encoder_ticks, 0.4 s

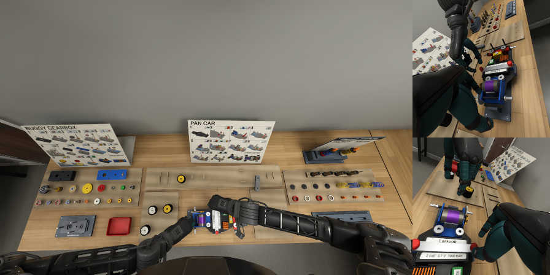R joints 9 51 -80 124 15 -37 15, 160 -47 86, -11 5 -99, 39 92 1, 13, tips 15 27 124, 15 67 126, 7 43 74, -10 40 66. L joints -8 60 -83 134 -29 -44 47, 80 92 111, 0 0 -100, -58 82 0, 37, tips 15 -11 124, 15 -83 125, 6 -44 74, -10 -40 66. Torso joints 656. Base. Head 0 69. Camera 216 0 887, 36 0 -93, 0 -100 0
2154,2629,1134,3455,2216,1629,2224,13,15,27,124,15,67,126,7,43,74,-10,40,66,1955,2733,1104,3574,1714,1542,2583,37,15,-11,124,15,-83,125,6,-44,74,-10,-40,66,656,0,0,2048,2047,2831

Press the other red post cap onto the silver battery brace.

2117,2582,1142,3455,2079,1563,2257,13,15,27,124,15,67,126,7,43,74,-10,40,65,1956,2733,1104,3573,1714,1543,2583,37,15,-12,124,15,-83,125,6,-44,74,-10,-40,66,657,0,0,2048,2045,2831
